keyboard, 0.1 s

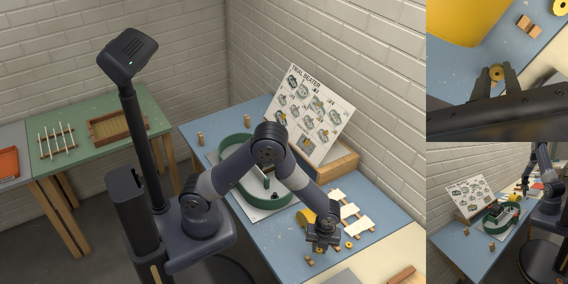R 300 1166 675, -1 100 0, 97 1 -22, 23. Base. Camera 1212, -5 67 74, 100 7 0

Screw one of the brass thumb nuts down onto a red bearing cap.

> a25 r6 w9 q7 x23
